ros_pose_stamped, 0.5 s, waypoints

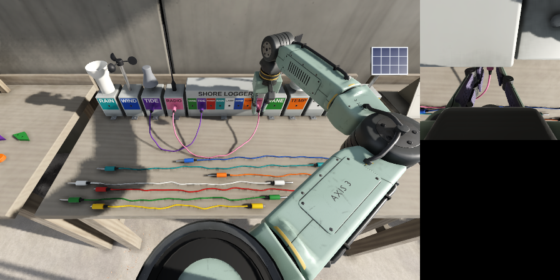R 802 -194 78, 11 0 -99, 0 -100 0, 26. Base. Head 0 50. Camera 233 0 563, 64 0 -77, 0 -100 0
pose: {position: {x: 0.8019, y: -0.1936, z: 0.0776}, orientation: {x: 0.999, y: 0.001, z: 0.053, w: 0.001}}
gripper: {position: 0.0258}
base: {forward: 0.0000, left: 0.0000, turn_left: 0.000}
head: {pan: -0.002, tilt: 0.880}

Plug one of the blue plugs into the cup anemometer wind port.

pose: {position: {x: 0.7569, y: -0.1554, z: 0.1072}, orientation: {x: 0.992, y: 0.117, z: 0.055, w: -0.004}}
gripper: {position: 0.0438}
base: {forward: 0.0001, left: 0.0002, turn_left: 0.000}
